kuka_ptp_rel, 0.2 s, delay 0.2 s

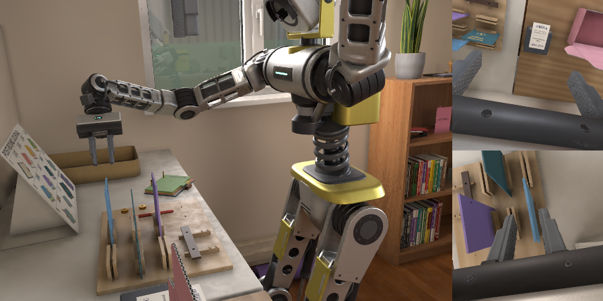R joints 66 19 -44 62 -98 92 -59, 568 -76 228, -1 57 -82, 100 2 0, 30. L joints -22 141 50 83 -44 107 -148, 391 265 527, 0 0 -100, 0 100 0, 110. Torso joints 449. Base. Camera 494 909 504, -24 -93 -27, -97 26 -4

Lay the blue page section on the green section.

R: PTP_REL {A1 -0.54, A2 -0.29, A3 -0.29, A4 -0.07, A5 -0.29, A6 -0.70, A7 -0.14}
